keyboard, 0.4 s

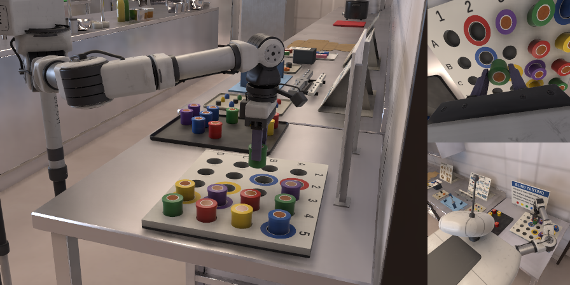R 107 381 992, -1 100 1, -30 0 -96, 41. Base. Camera 487, 1 34 94, 100 -2 0

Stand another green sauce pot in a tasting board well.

> f24 s30 x10
